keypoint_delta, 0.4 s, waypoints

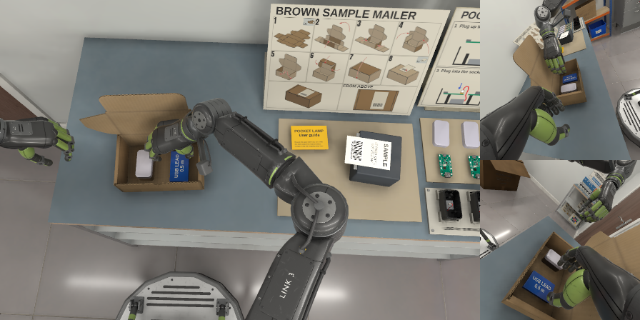R -167 904 305, -3 100 0, -100 -3 -5, 57, tips 15 11 124, 21 83 125, 4 83 125, -12 83 122, -27 85 109. L -424 844 278, 7 98 -16, -93 1 -38, 28, tips 15 -25 124, 21 -68 125, 4 -68 125, -12 -69 122, -27 -71 109. Base. Camera 1014, 0 95 31, 100 0 0

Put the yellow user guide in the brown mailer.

R524483498522499496481499504t500486500i500514500m500514500r500515500l500511497 L500501500495500499503500502t500500500i500500500m500500500r500501500l500500500 B500500500
